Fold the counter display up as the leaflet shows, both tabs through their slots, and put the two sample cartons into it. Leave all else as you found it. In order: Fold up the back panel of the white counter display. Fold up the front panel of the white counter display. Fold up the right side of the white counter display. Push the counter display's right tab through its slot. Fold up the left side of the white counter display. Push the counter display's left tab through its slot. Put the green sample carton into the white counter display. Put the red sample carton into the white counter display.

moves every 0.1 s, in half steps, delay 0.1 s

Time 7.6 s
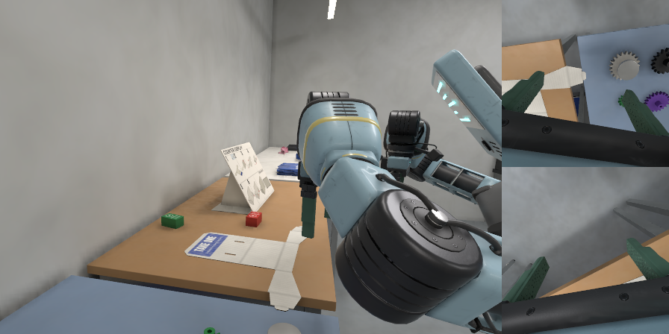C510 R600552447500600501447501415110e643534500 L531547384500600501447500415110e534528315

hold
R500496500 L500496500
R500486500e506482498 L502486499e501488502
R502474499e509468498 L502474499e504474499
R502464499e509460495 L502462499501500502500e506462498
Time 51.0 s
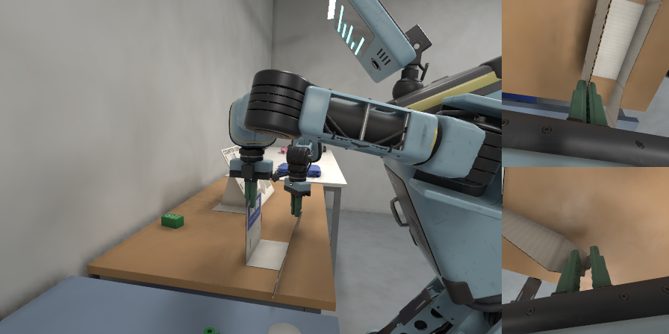C510 R540584506500600500463500593015e582509569 L498558446500600500597500474002e508492371

R498466501
R503438498500506500487
R530452479500534500500
R556482464500560500500e502494499
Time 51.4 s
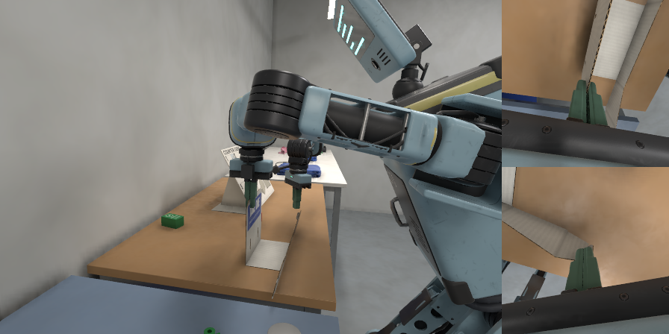C510 R541576506500600500467500595000e583506569 L498558446500600500597500474002e508492371

R546500471500550500500e498500497
R519502488500522500500e498500497
Re497498500
hold
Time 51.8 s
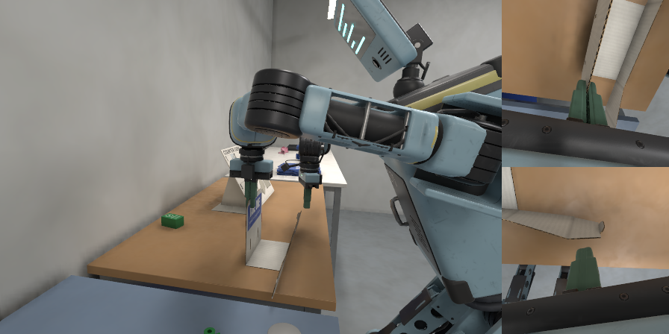C510 R548575501499600500495500600000e583506569 L498558446500600500596500474002e508492371

hold
hold
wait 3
R499502498
hold
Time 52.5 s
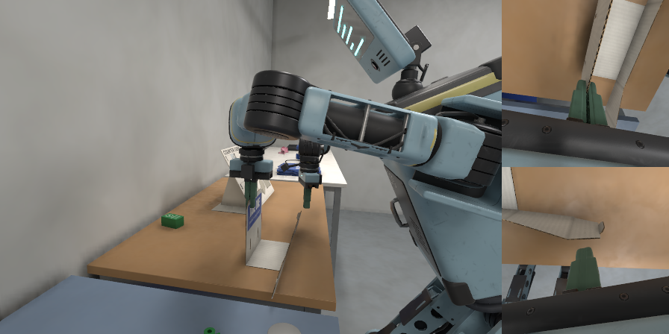C510 R548575501499600500495500600000e583505569 L498558446500600500596500474002e508492370

hold
hold
R500518497499512498500
R502534496500524497500
R503542495502528499500
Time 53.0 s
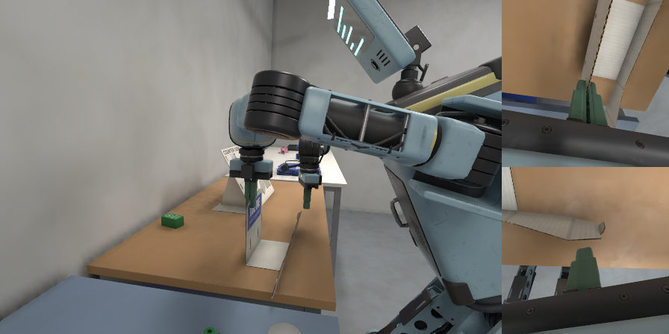C510 R548577501500600500498500600000e583506569 L498558446500600500596500474002e508492370

R498538497500528500500
R461518508496528495500
R420494517494526489500
R401484514490516477500
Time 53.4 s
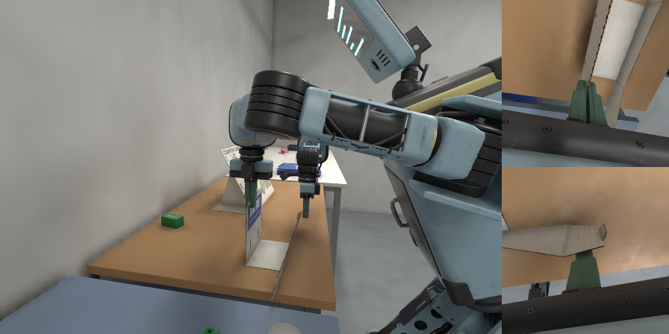C510 R545584501502600499520501598000e581510568 L498558446500600500596500474002e508492370

R399484501484506470500
R404486481480502468500e430506443
R410486464480504468500
R415490447482504471500
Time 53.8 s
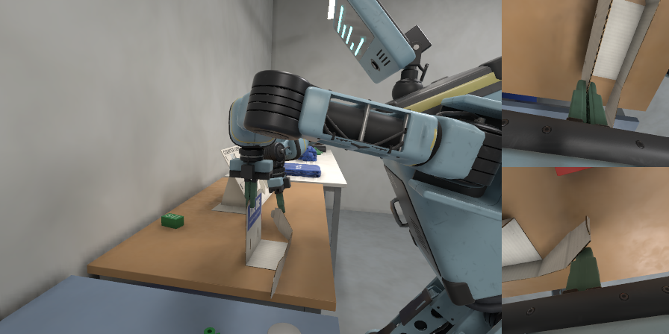C510 R525580500522597487528507596000e569511559 L498558446500600500597500474002e508492370

R419494436486504476500
R426508436495502484500
R433530441505498496500
R448550457511496501500
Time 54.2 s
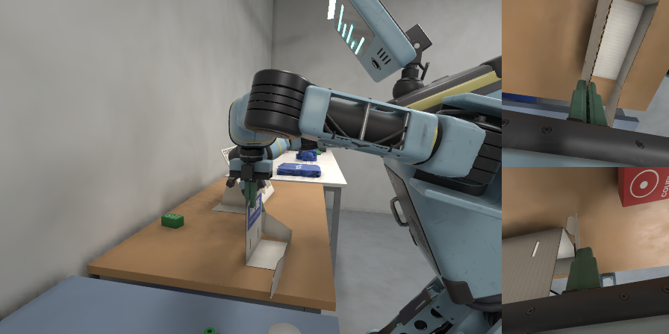C510 R508578487539589476531511594000e552516539 L498558446500600500597500474002e508492371

R464560477514494502500
R481550489513494500500
R493530488512496499500
R500516487508498501500
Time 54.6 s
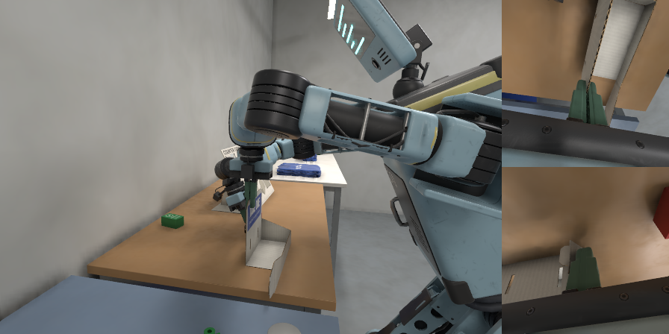C510 R500589480541590485527504596000e545521522 L498558446500600500597500474002e508492371

R504510486
R504504492
R500502497502500499500
hold
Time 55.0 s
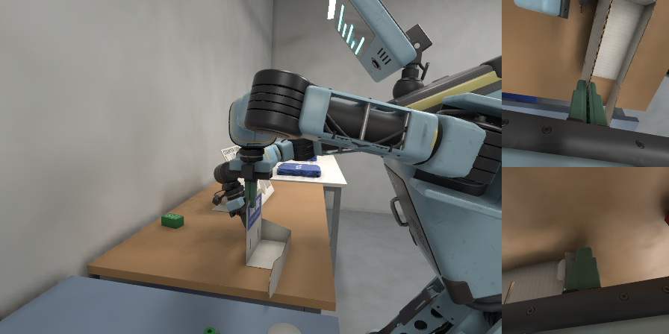C510 R500591477541591489526500596000e544522520 L498558446500600500597500474002e508492371

R500502500500500500500
hold
hold
R497502487
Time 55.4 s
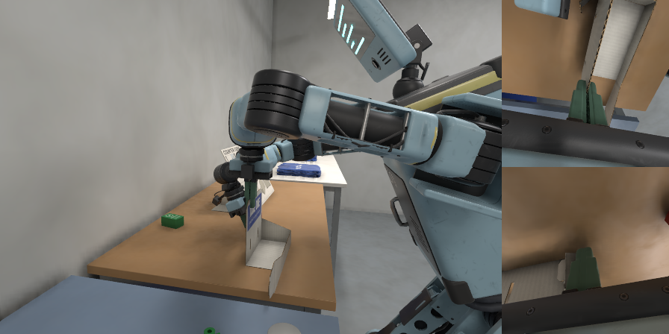C510 R500591477541591489526500596000e544522519 L498558446500600500596500474002e508492371

R492502471
R492500463
R494500469
R496502482
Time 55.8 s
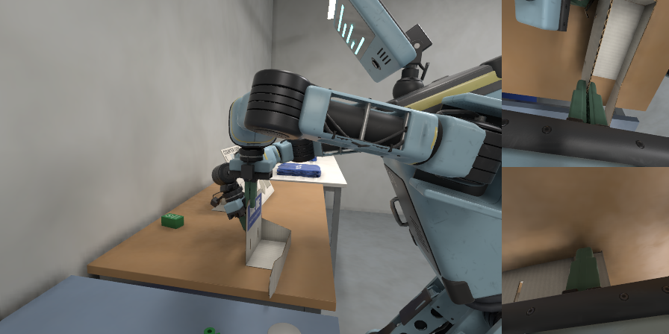C510 R499591473541591489526500596000e543523515 L498558446500600500596500474002e508492371

R499502493
R502502506
R504502518
R505502519
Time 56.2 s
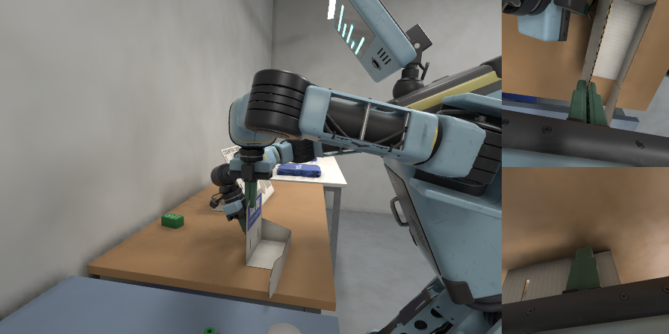C510 R499591471541591489526500596000e543523513 L498558446500600500596500474002e508492371

R507502515
R507502505
R506500495
R504500489
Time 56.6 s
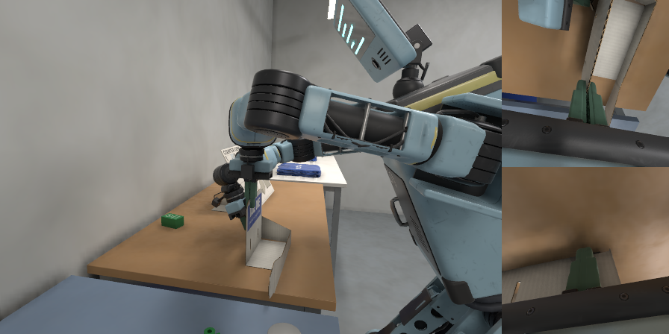C510 R500591474541591489526500596000e544523517 L498558446500600500596500474002e508492371

R506502488
R506502488
R504502489
R504500489
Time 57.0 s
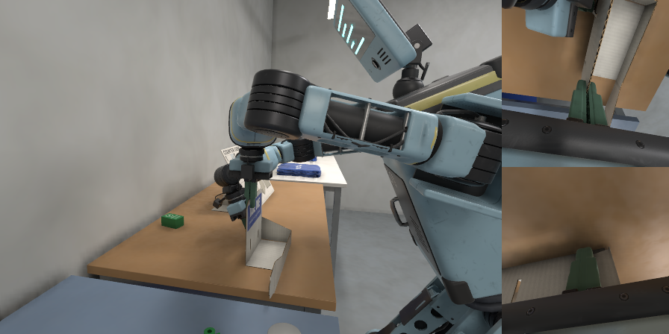C510 R502592471541591489526500596000e544523517 L498558446500600500596500474002e508492371

R506500488
R504500492
hold
hold
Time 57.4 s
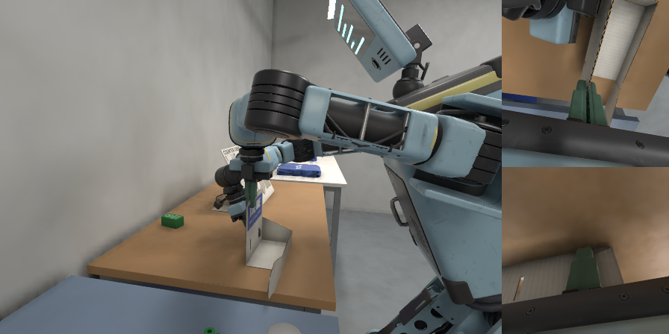C510 R503591469541591489527500596000e543523516 L498558446500600500596500473002e508492371

L500500500500500500500
hold
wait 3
R494492528 L500500500500500500524
R486478557500498503514 L497502492500498500535
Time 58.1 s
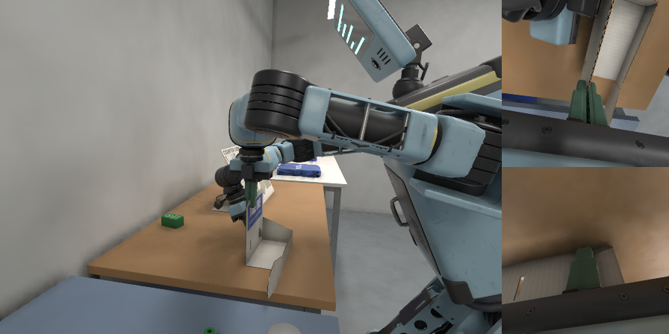C510 R503591469541591489526500596000e543523516 L498558446500600500596500473002e508492371

R489454570499494506508 L489504457
R499436567499490508507 L483506420500496500528
R506426566499488511500 L485506403500478500500
R511426565497484512507 L491506408500456500500
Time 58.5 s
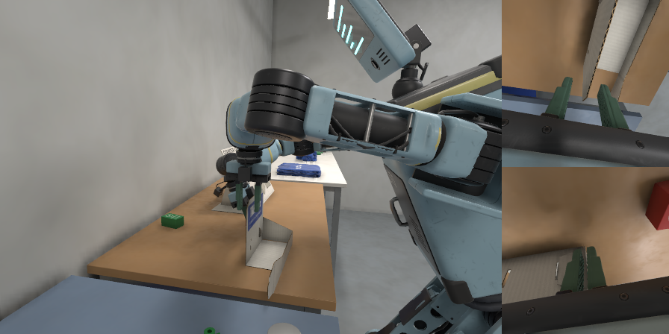C510 R501583483538592490522501597012e546517527 L495559437500600500597500475043e509492362

R528434555495466517500 L500508429498436501500e519492434
R547448534493446521505 L509510447498424501500
R563470506492432522500 L515510458499420498500
R573490483493424521505 L515508460499418498500
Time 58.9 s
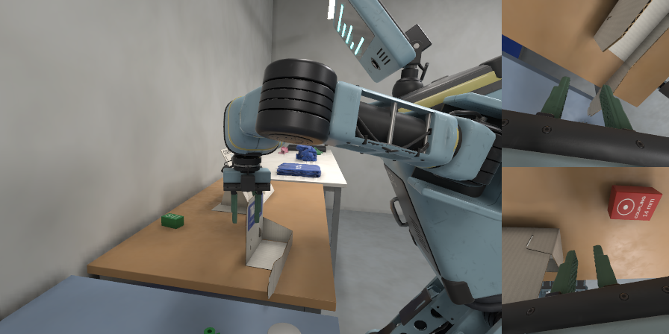C510 R507569494527596495497506600024e554507543 L495560421499600500598501518043e512492347

R576502471493422521500 L513510462500418500500
R575504466490422520505e528494532 L514512463498418501500e515496468
R573508460489422521500e524498527 L514514463498418501500e514496469
R564514452487424523504e516508518 L513512464500418500500e516500469
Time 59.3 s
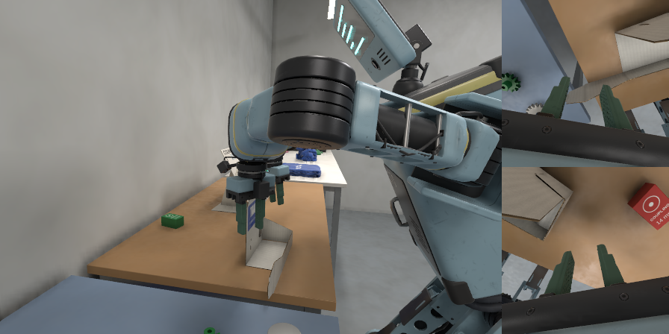C510 R523568489511599501442506581034e561505552 L498563412500600500570500572043e516492339

R541528432479434522500e505524506 L512516460499416498500
R513540413470444521500 L510520461500418500500
R493548407468454518500 L507524461498418501500
R482544412468466515500 L506524459498418501497
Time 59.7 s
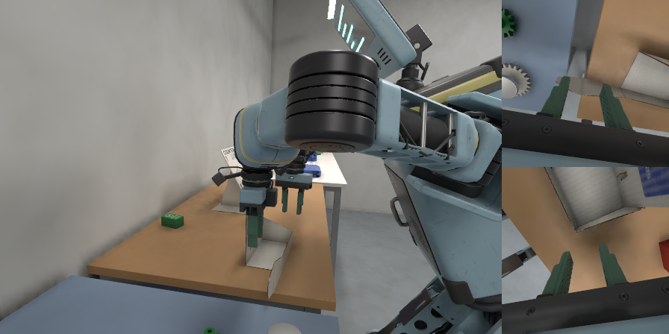C510 R532574475496599489409501542038e563510553 L501566404500600500515500599043e519493332

R485528443478482507500 L507528457499418498500e520512467
R494510479491494502503 L507532457500418500500e522512467
L503530459498418501500
R498502501 L505530461500424500500
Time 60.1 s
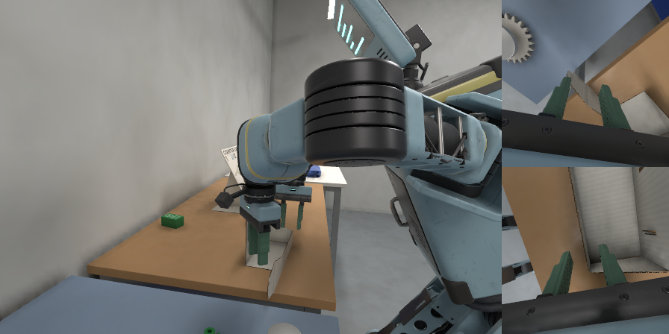C510 R529580463493596473403500525039e561518550 L502572395500600500455500589040e524496324

R498502501 L503518475500452500500
L501506492
hold
hold
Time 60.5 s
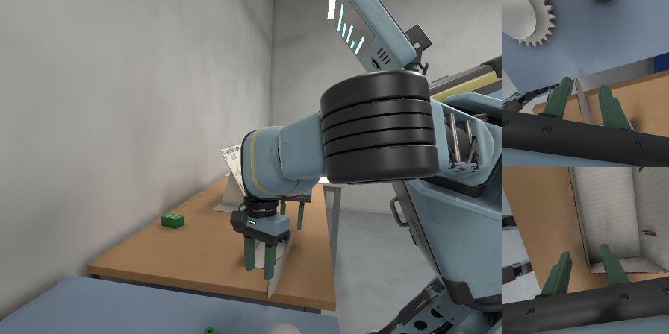C510 R529580463493596472403500526041e561518551 L503576389500600500426500567040e527499320

hold
hold
R499522493500502500489 L509508495500474500497
R499544486500502500479 L517514492500450500494
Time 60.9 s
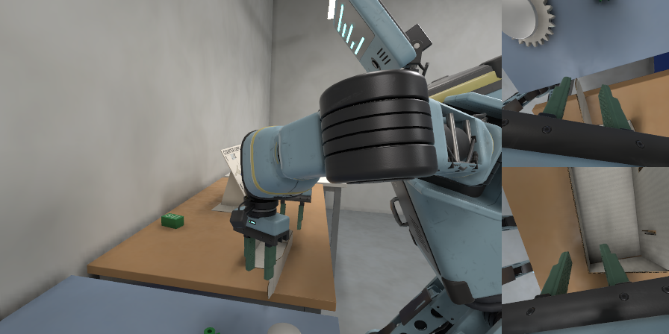C510 R529580463493596473403500526041e561518551 L503576390500600500425500566040e527499320

R500554480500502500500 L520518490500440500500e508506491
R498550481498504501475 L515518490500444500486e507500492
R500532490 L511528494500466500500e502508496
R500512497500500500500 L504536499500488500488
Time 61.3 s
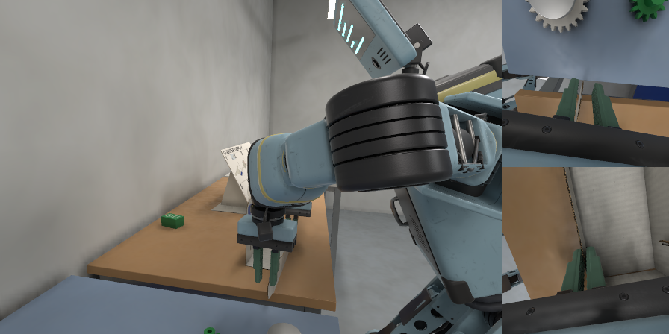C510 R529591459492596472404500528002e559524547 L507580387500600500405500530020e528500318

L500524500
hold
hold
L500500500500500500493
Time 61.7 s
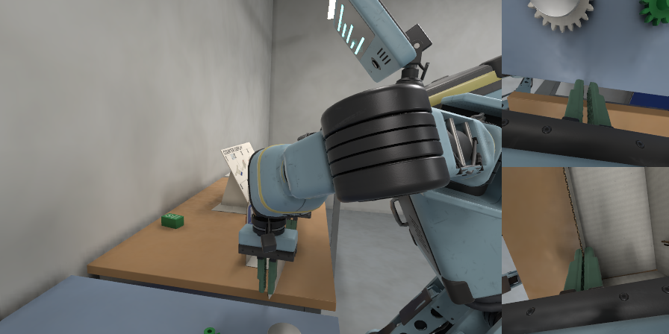C510 R529591459492596472404500528001e559525547 L507585387500600500404500528008e528503318

hold
L498500501500504500500
L497500502500524500500
L495500504500550500500
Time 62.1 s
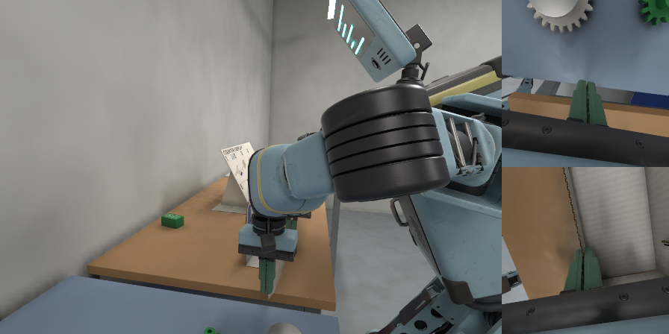C510 R529591459492596472404500528001e559525547 L507584387500600500405500531001e528503318

L492500506500574500500
L489500509500592500500e490494513
L491500512500604500500e488488514
L493500513502610499500e488488514
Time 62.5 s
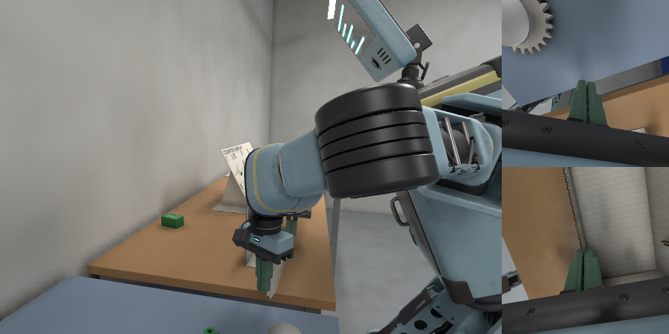C510 R529591459492596472404500528001e559525547 L505584389500600500438500579001e526502320

L496500514502610499500e490496513
L497500515500610500500e488498514
L500500513500612500500e490496516
L504500512502612499500e493496511
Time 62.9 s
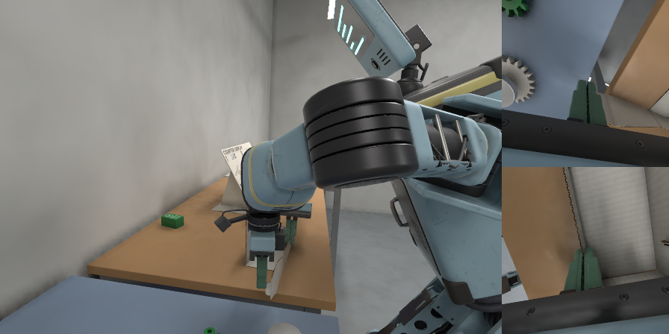C510 R529591459492596472404500528001e559525547 L504585392500600500516500599001e524501323

R501504502 L504500512502604499500e493496511
L507502509500592500500e493498511
L505498506500556500500e497498505
L501498502500520500514e500498500
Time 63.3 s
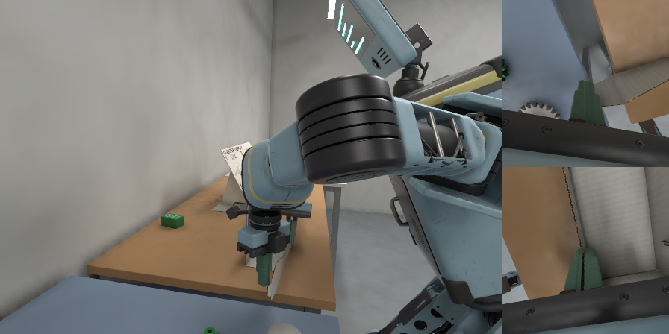C510 R529591459492596472404500528001e559525547 L506585394500600499577500563000e522500326

L500500500500502500513
hold
hold
L500494500
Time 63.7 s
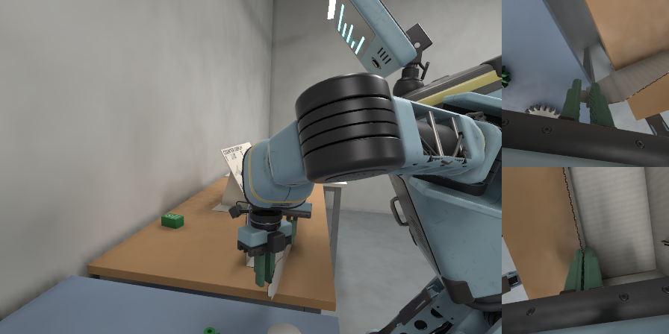C510 R529591459492596472404500528001e559525547 L506584394500600499579500561013e522500326

L500464500
L506438501500496500487
L535452503500470500500e513480484
L562482505500446500500e509492488
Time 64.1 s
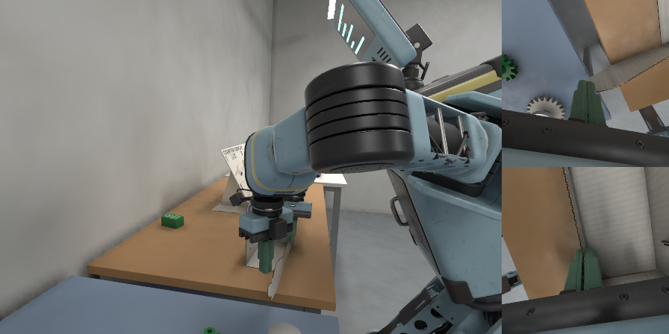C510 R529591459492596472404500528001e559525547 L507576395500600500577500564000e524497324

L548500503500458500500e504498492
L518500501500484500500e502498499
hold
hold
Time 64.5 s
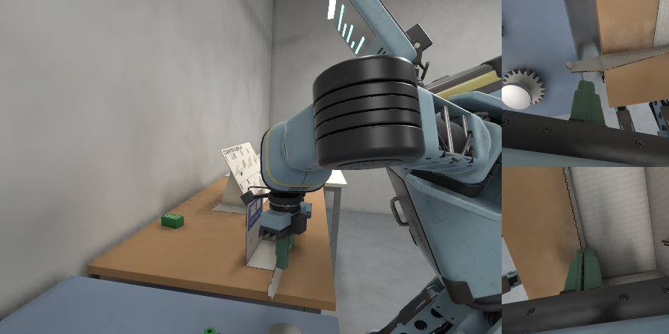C510 R529591459492596472404500528001e559525547 L515575395500600500559500581000e525496323

hold
hold
L491502495500460500514
L480504488500420500512
L478504485500406500500e507504489
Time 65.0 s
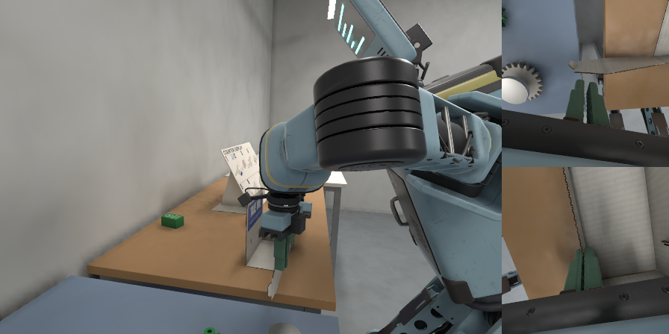C510 R529591459492596472404500528001e559525547 L514575394500600500542500591013e525496322

L480502485500404500506e507498492
L479502486498404501500e507500492
L479506486498408501500e506506495
L482518486500420500500e503510495
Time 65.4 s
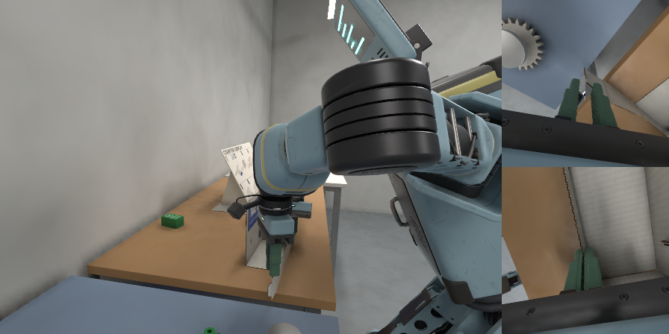C510 R529591459492596472404500528001e559525547 L509576391500600500472500596018e527497320

L487528490500438500500
L493538495500466500500
L497540500500488500491
L500528500
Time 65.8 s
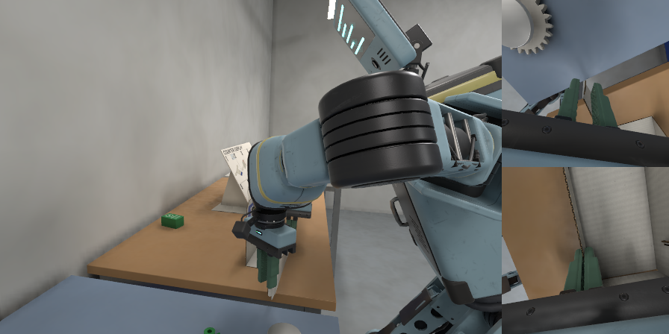C510 R529591459492596472404500528001e559525547 L507583389500600500438500579018e527500320

hold
hold
L500500500500502500492
hold
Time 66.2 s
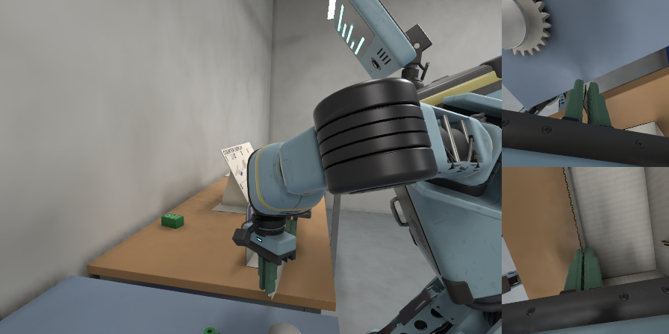C510 R529591459492596472404500528001e559525547 L507585389500600500438500579002e526501320

L500500500500502500500
L498500501500516500500
L495500504500536500500
L495500507500560500500e491490512
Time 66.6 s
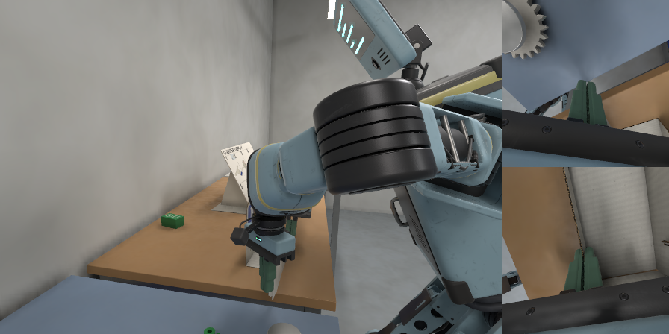C510 R529591459492596472404500528001e559525547 L507585389500600500446500584001e526501320

L496500511500580500500
L497500512500592500500
L500500513500596500500
L503500513500598500500e490492516
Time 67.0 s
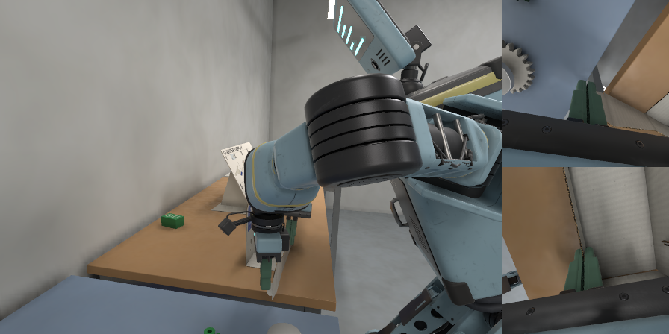C510 R529591459492596472404500528001e559525547 L506585392500600500503500600001e524500323

L504500512502596499500e493492511
L506500511502590499500e497512502
L506500508500580500500
L504500505500548500500
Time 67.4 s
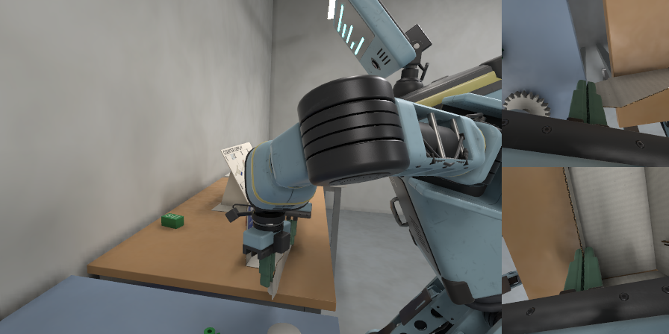C510 R529591459492596472404500528001e559525547 L507585394500600500566500575001e523500325

L500500503500518500514
L500500500500502500512
hold
hold
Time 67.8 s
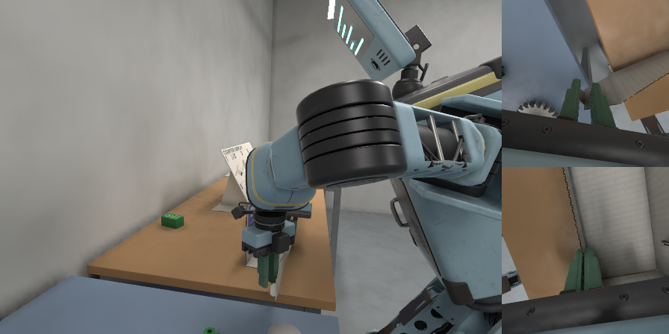C510 R529591459492596472404500528001e559525547 L508585395500600500576500565013e522501325

L500494500
L500464500
L504436502500496500487
L537450504500472500500
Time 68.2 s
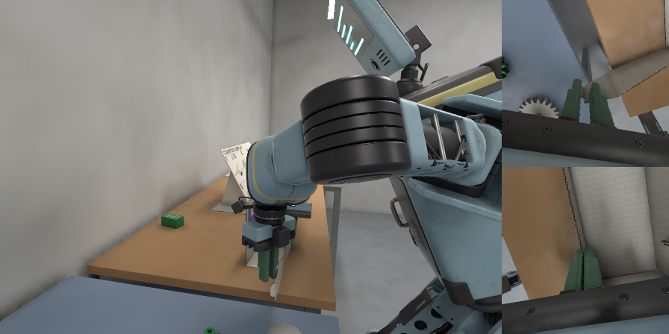C510 R529591459492596472404500528001e559525547 L508580395500600500576501565006e523500324

L565482505500450500500
L549498504500462500500
L517502502
hold
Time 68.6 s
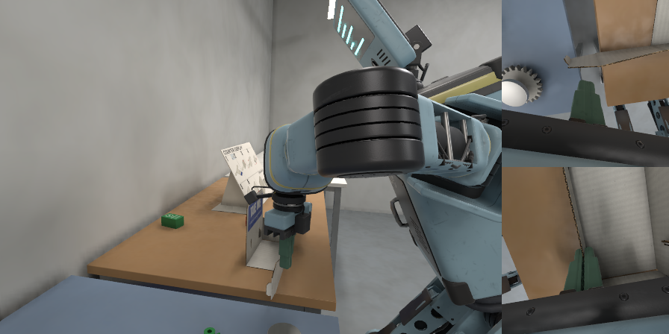C510 R529591459492596472404500528001e559525547 L517575396499600500557500582000e525498322

L500502500
L500502500499498498500e498496501
L500516500499488498500e495498504
L497532500500478500500
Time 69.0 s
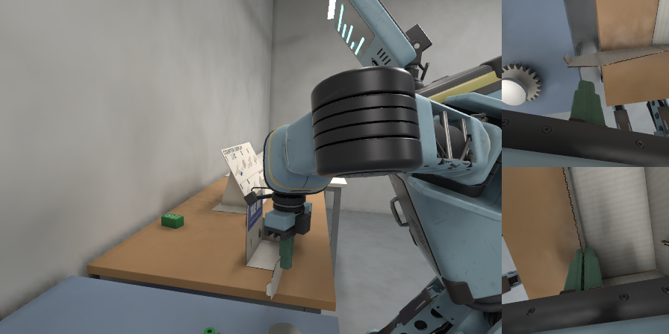C510 R529591459492596472404500528001e559525547 L517576396500600500556500583000e525498323

L497542500500472500500
L491536502500470500500
L461518513501472494500
L427500527500474487500
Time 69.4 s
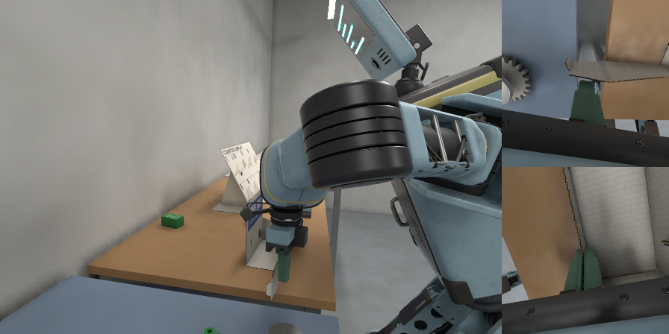C510 R529591459492596472404500528001e559525547 L515584396501600500538500593000e523501324

L414496540499484476500e460494562
L417496550498494466500
L430496566499496463500
L444496577500496462500
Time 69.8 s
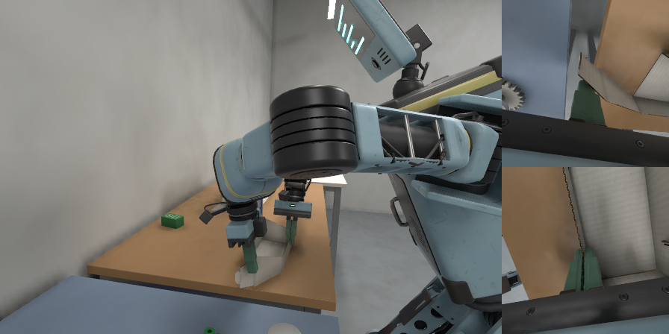C510 R529591459492596472404500528001e559525547 L498583405521598499527495596000e515501337

L455498591500498464500
L462500601499498470500
L475506598498498484500
L486518585494502499500
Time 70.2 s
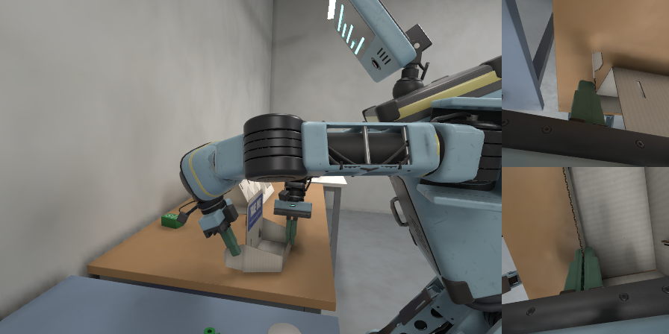C510 R529591459492596472404500528001e559525547 L489582425545589499524489597000e507509363

L491528560492504506500
L493538536489504506500
L496534518489504506500
L506524513491504505500
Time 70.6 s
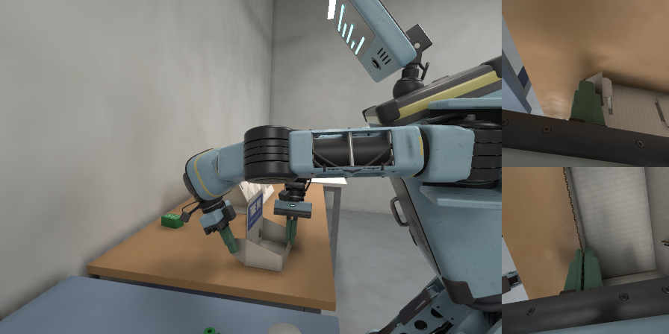C510 R529591459492596472404500528001e559525547 L487588437543590492527496596000e506514381

L511512511492504503500
L513508510497502502500
L508504507
hold
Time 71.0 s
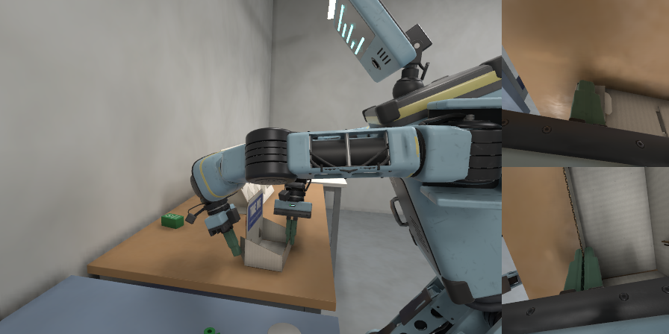C510 R529591459492596472404500528001e559525547 L490591439541590487529500596000e507515386

hold
L504500515
L507500528
L509502531499500498500
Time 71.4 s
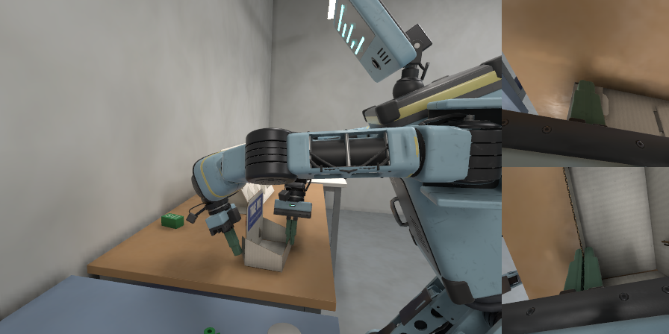C510 R529591459492596472404500528001e559525547 L490591441541590488529500596000e507515386

L507502522
L506502511
hold
L498502491
